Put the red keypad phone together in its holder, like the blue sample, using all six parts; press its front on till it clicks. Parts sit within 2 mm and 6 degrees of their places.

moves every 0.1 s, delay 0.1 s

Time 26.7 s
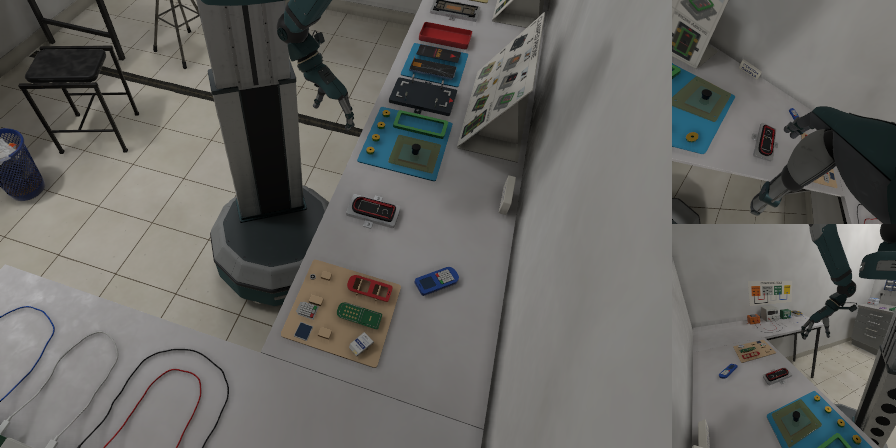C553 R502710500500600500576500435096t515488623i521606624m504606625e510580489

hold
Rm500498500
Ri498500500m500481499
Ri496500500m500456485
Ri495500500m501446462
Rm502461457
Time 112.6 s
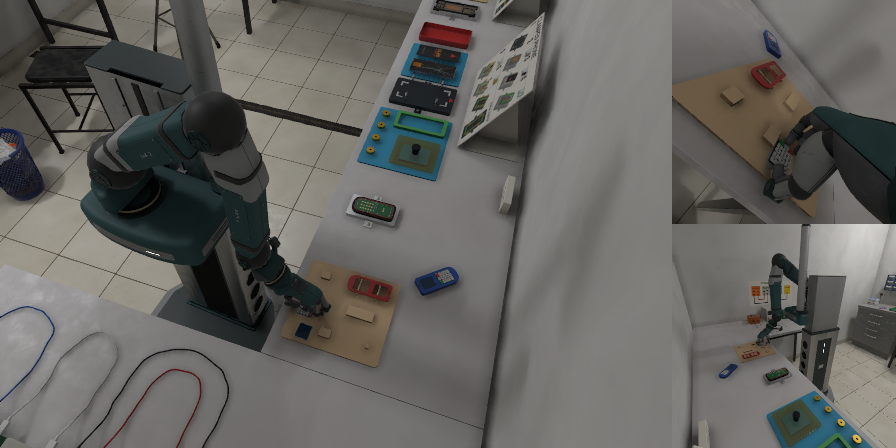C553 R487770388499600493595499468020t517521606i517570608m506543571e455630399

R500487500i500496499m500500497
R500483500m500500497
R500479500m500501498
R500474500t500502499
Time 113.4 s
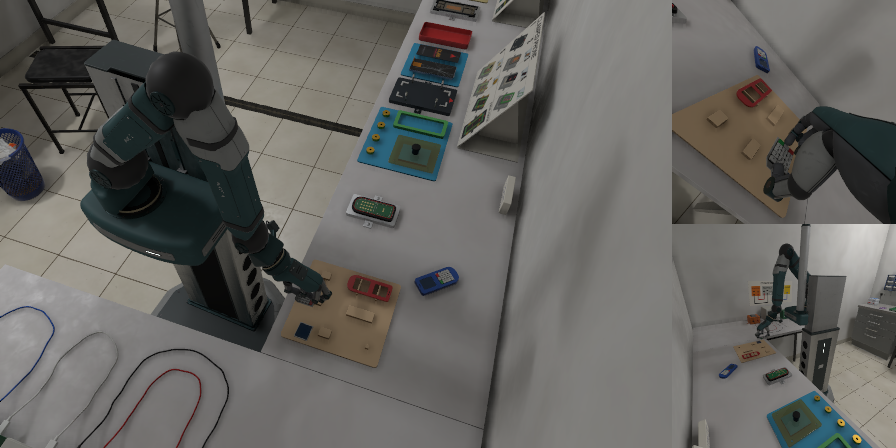C553 R488753389499600494595499469020t517522607i517570608m506544566e443615405

R507491505
hold
hold
hold
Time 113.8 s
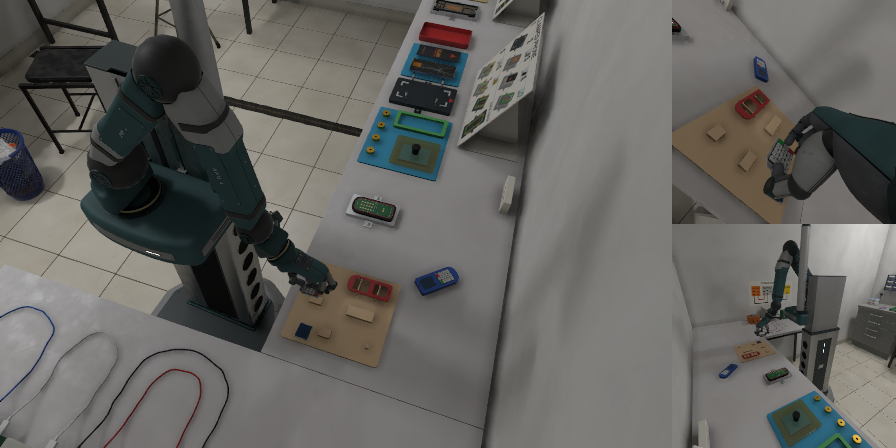C553 R491749391500600495595499470020t517522607i517570608m506544566e439612408

B498500500
B492500500
B481500500
B468500500
B457500500
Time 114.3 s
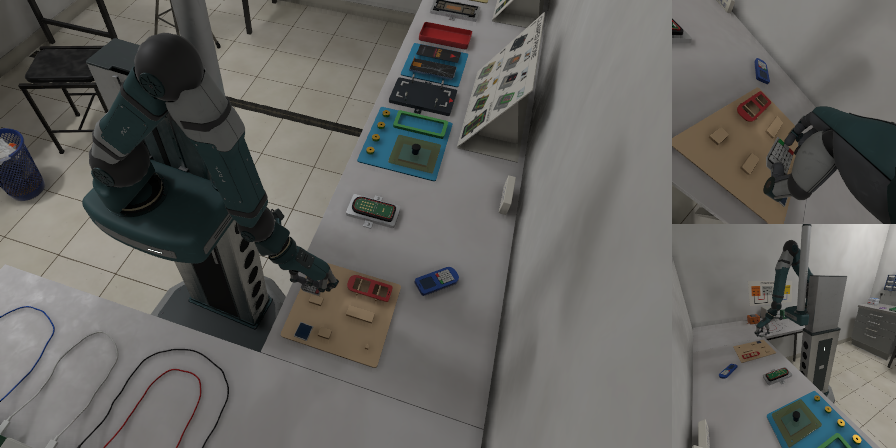C553 R492749393500600495595499470020t517522607i517570608m506544566e441612411

B448500501
B441500501
B435500501
B431500500
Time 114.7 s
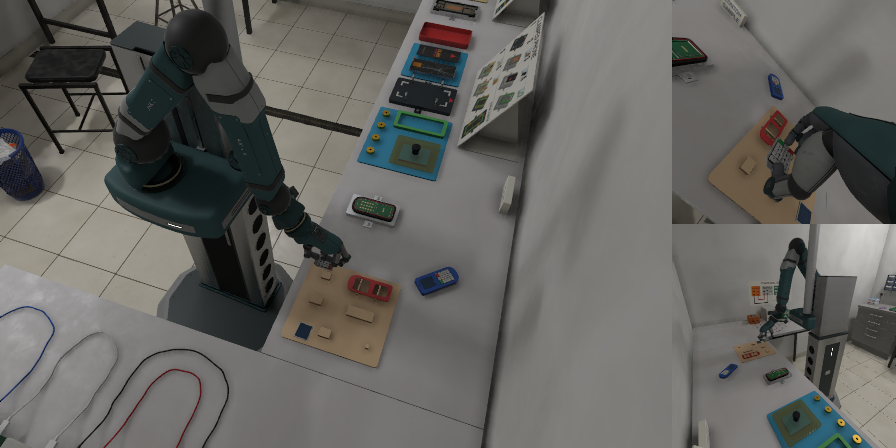C553 R500749412500600495595499470020t517522607i517570608m506544566e449612429

B430500500
B430500500
B434500500
B439500500
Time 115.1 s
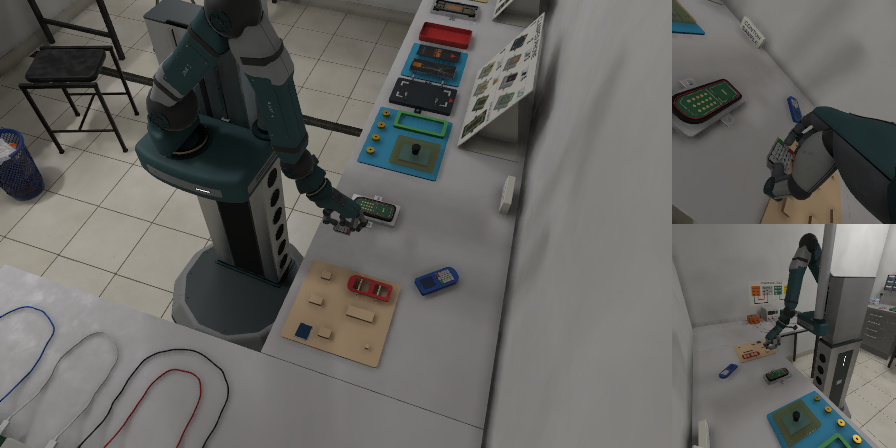C553 R511749438499600495595499470020t517522607i517570608m506544566e460612455

B447500500
B456500500
B466500500
B478500500
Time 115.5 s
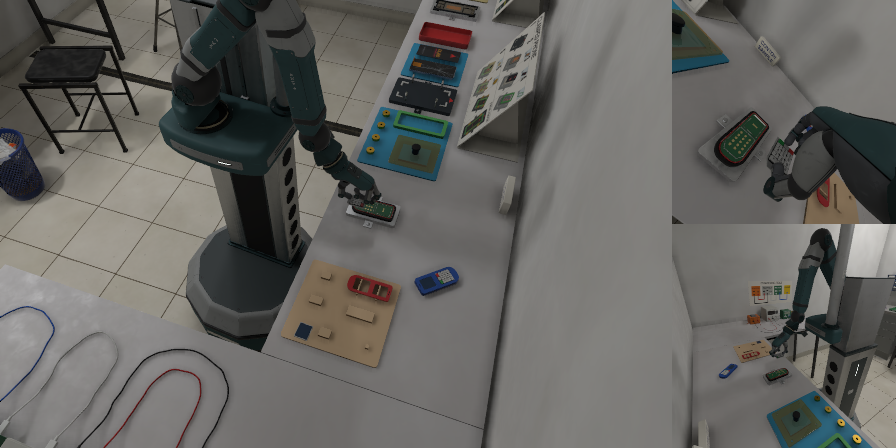C553 R520749459499600494595499470020t517522607i517570608m506544566e468612476

B490500500
R500500499
hold
hold
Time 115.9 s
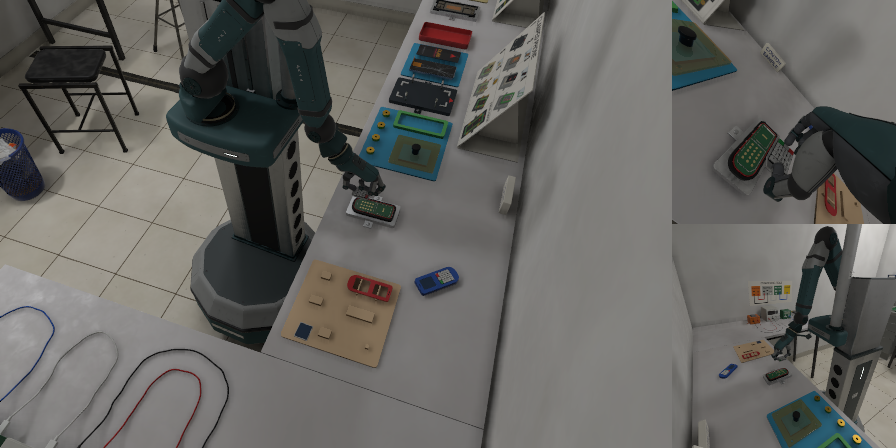C553 R522749464500600495595499470020t517522607i517570608m506544566e471612481

hold
R504511504501500499500
R509523508501500498500t498502499
R510529509501499498500
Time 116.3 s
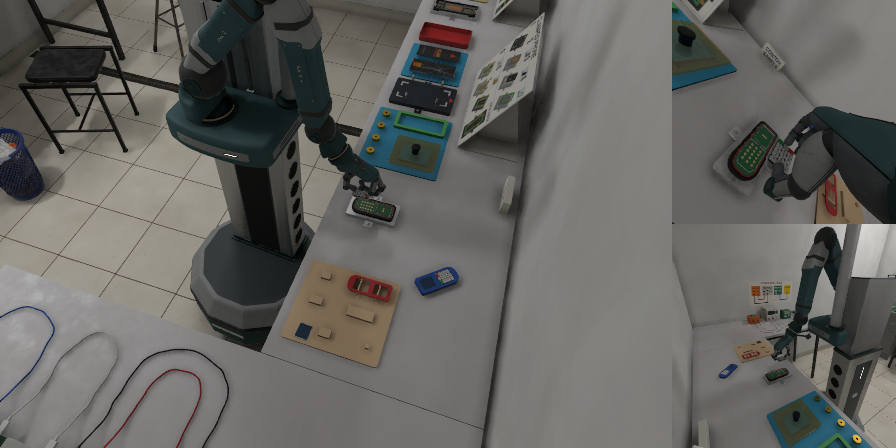C553 R523750465500600495595499470020t517522607i517570608m506544566e472613481

R508526508501500498500
R504521506501500498500
R503517503
R501514501
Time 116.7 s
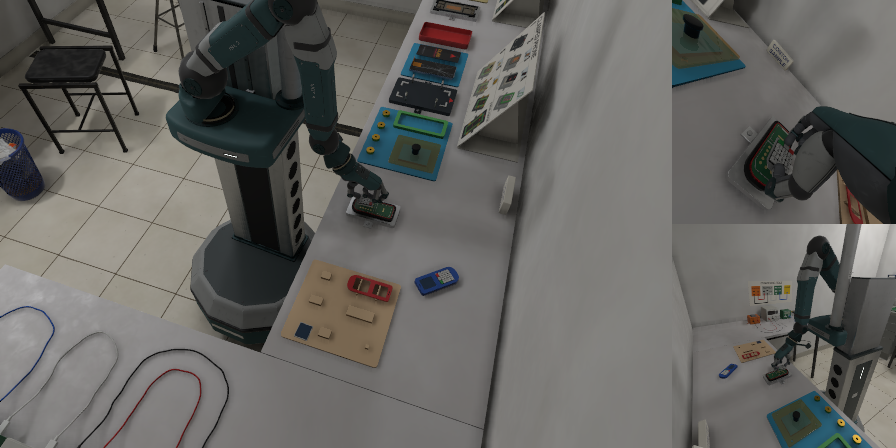C553 R526761468502600497596497471020t516522607i517570608m506544566e482622479

R500511501
hold
hold
hold
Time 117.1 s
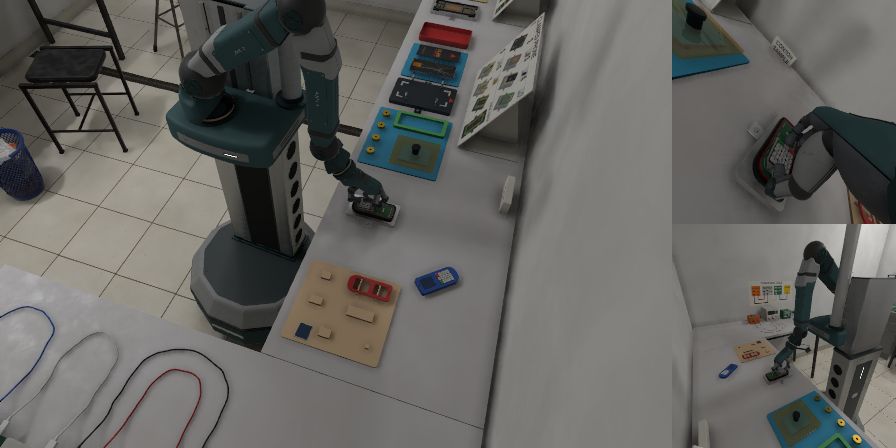C553 R526765468503600497596496471020t516522607i517570608m506544566e486626478

hold
R500501499502502500500
R501502499504504501500
R501502499503504501500
R500502499
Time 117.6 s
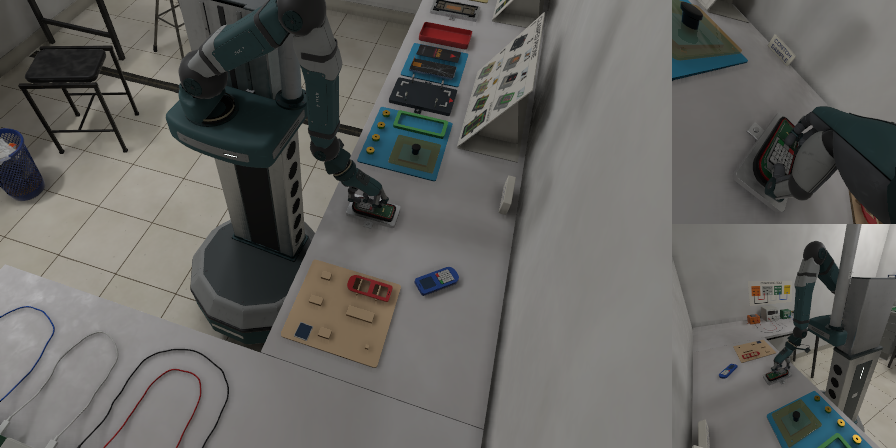C553 R527766468502600500594498467020t516522607i517570608m506544566e486626478

R499501500
hold
hold
hold
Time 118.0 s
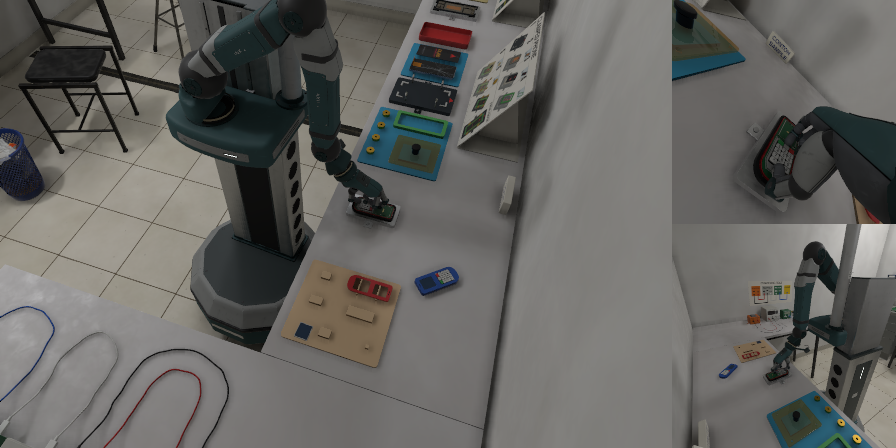C553 R527766468502600500594498466020t516522607i517570608m506544566e486627478

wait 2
R500500501
Rt501502499
R500500500500500500500
R500500500
hold
Rt500501499i501498499
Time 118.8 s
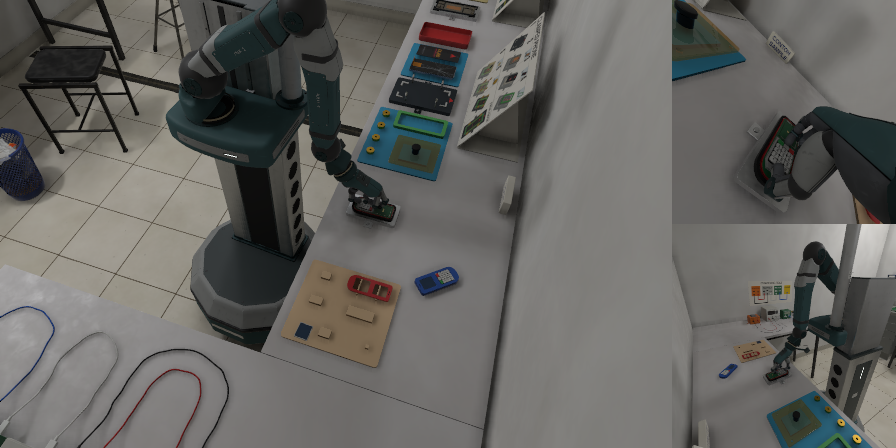C553 R527766468502600500594498466020t517522607i517570608m506544566e486627478

Rt499500500i500500501
Rt500498500i500502500
Rt499497500i499503500
Rt500498500i499504499m500500501
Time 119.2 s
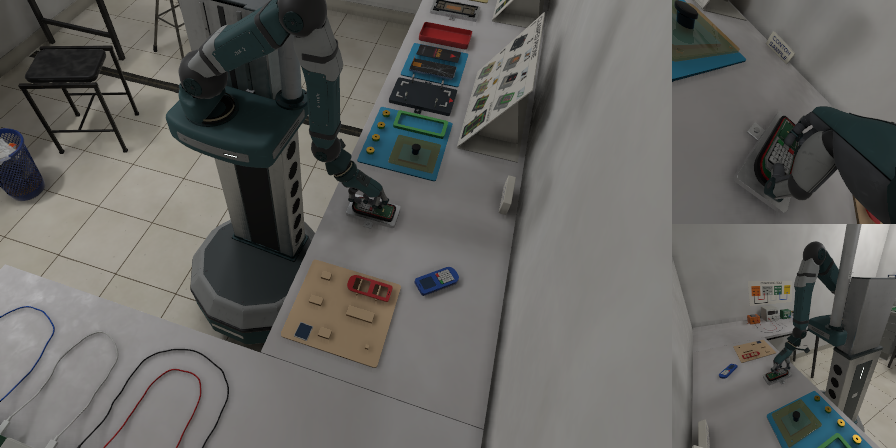C553 R527766468502600500594498466021t516521607i517571609m506544566e486627478

Ri500502500m500499504
Ri500501500m500499505
Rt500501500m500500505
Rm500500504
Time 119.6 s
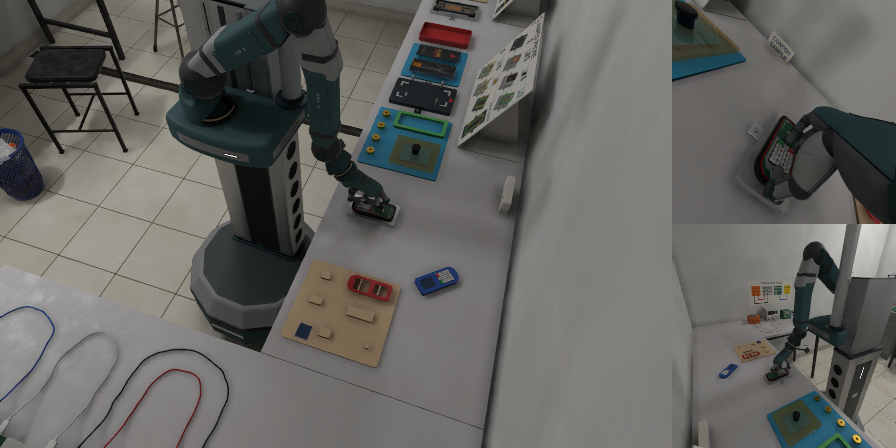C553 R527766468502600500594498466024t516519607i516574608m506543570e486627478

hold
hold
R500487500t500497499i500502499
R500473500
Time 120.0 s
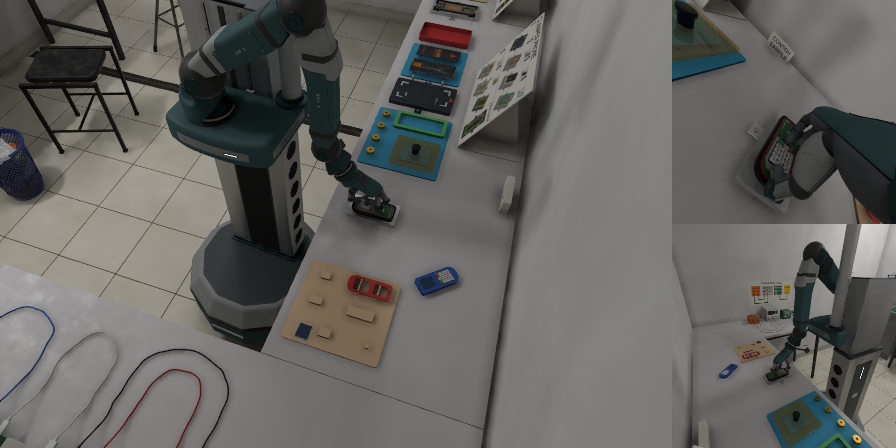C553 R527766468502600500594498466023t516520607i516574608m506543574e486627478

R499459498t500498500
R497453494500502500500
R490460480501507500500
R483474466502513499500
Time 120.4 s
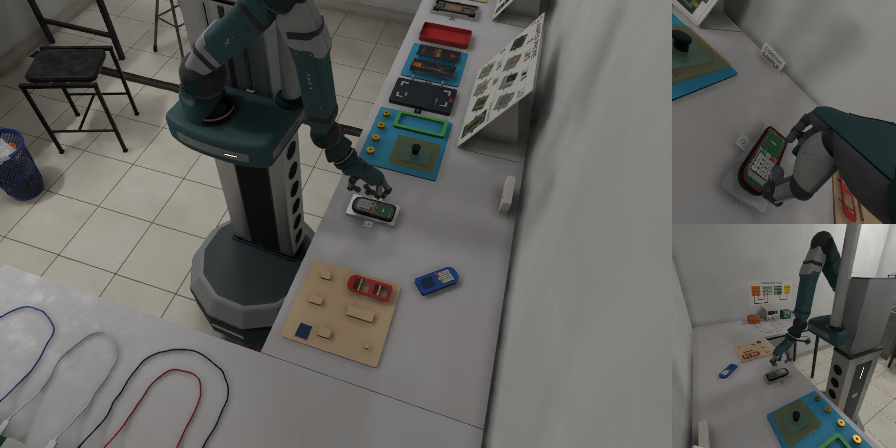C553 R526749466502600500593498465027t516518607i516576607m506543574e471612481

R479487455502517499500
R477495450502518499500
R475499449502518499500
R474499448501518498500
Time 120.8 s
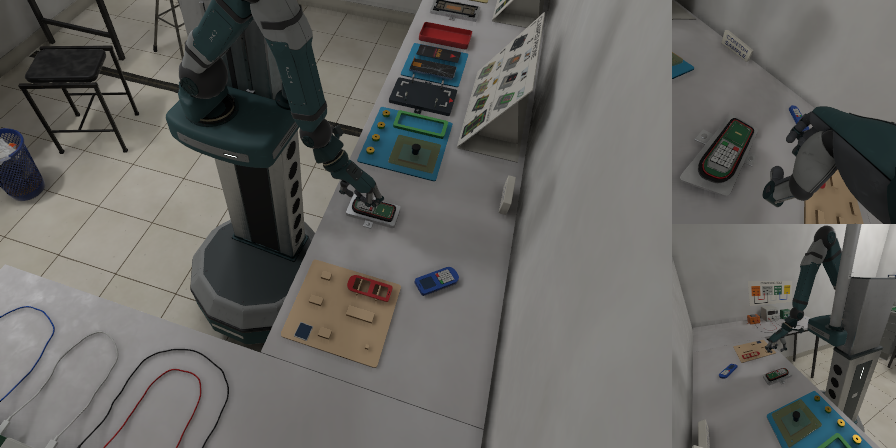C553 R519744452504600503584498447027t516518607i516576607m506543574e465609477

R473499447501518498500
R473499447501518498500
R473500446501518498500
R473500446501517498500
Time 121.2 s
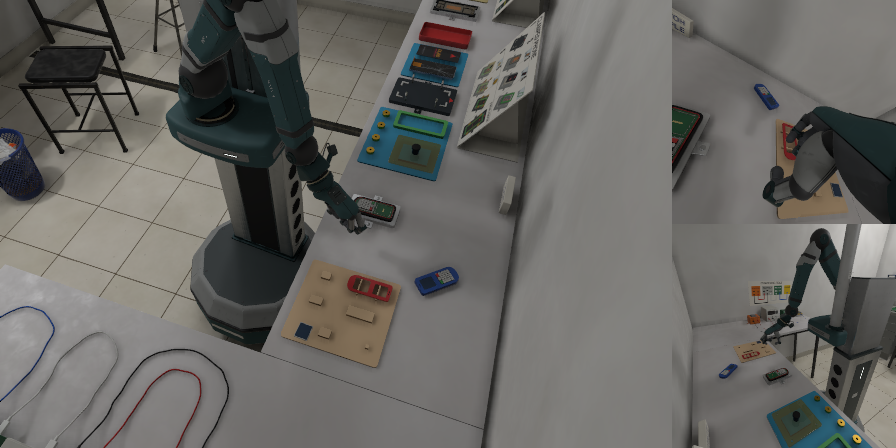C553 R510744432508600504568497427027t516518607i516576607m506543574e460610468

R473500447501516498500
R472499447501516498500
R472499447500516498500
R472499447500515498500
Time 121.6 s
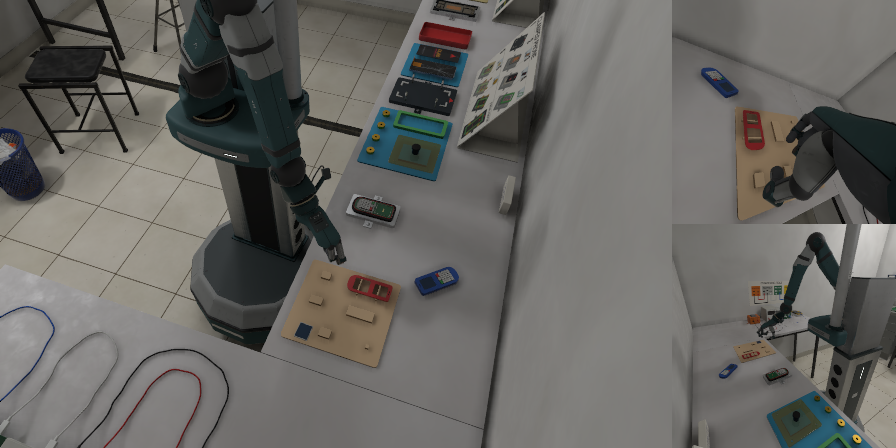C553 R500743411512599504549497413027t516518607i516576607m506543574e455611460

R473499447500514498500
R473499448500514498500
R473499448500514497500
R472499448500513497500
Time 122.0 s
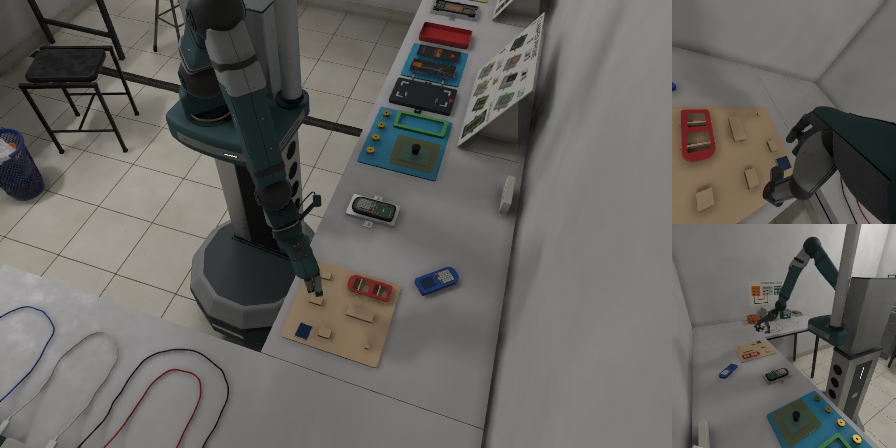C553 R489743388516599502528497404027t516518607i516576607m506543574e449616450

R473499448500512498500
R473499449500512498500
R473499449500512497500
R473499449500511497500
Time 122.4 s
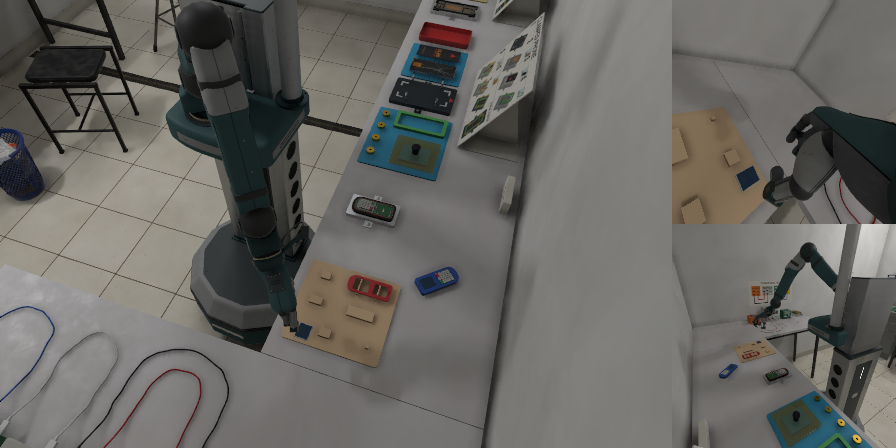C553 R481742369519598500513498401027t516518607i516576607m506543574e445619444

R473499450500511497500
R473499450499510497500
R473499450499510497500
R473499450499509497500
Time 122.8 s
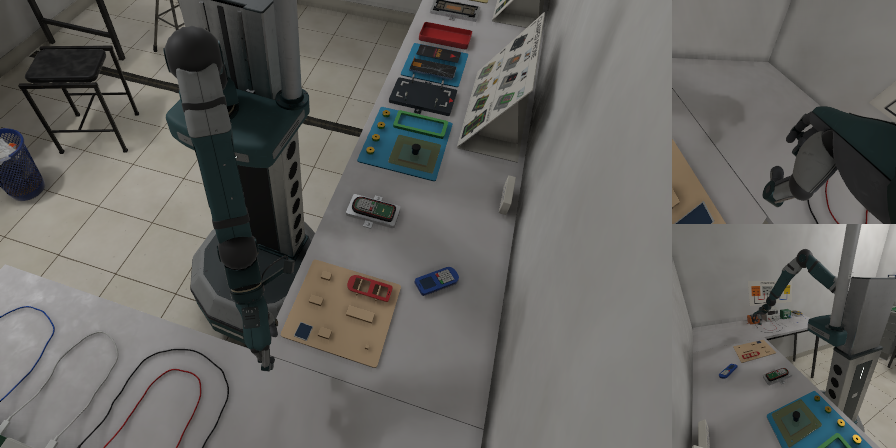C553 R471742349523597497497498400027t516518607i516576607m506543574e441626436

R474499450499509497500
R474499450499509497500
R474499451499508497500
R476499454499508498500
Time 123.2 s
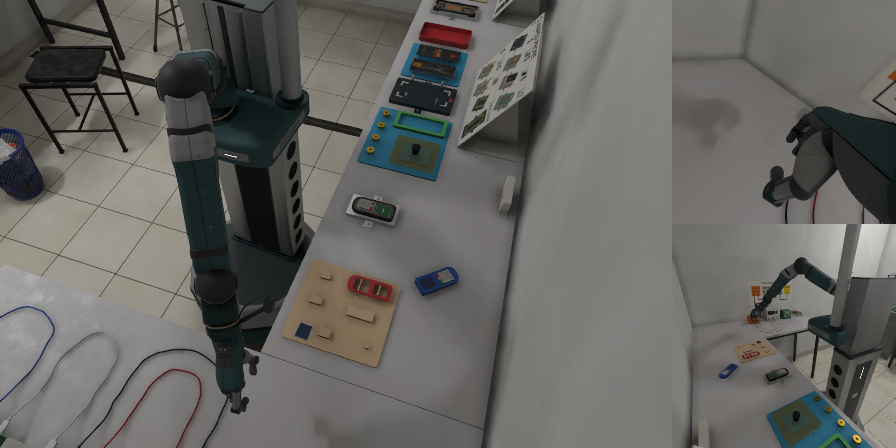C553 R461741328527596494484498401027t516518607i516576607m506543574e436636427

R479499461499506498500
R484499470499505498500
R490499483
hold
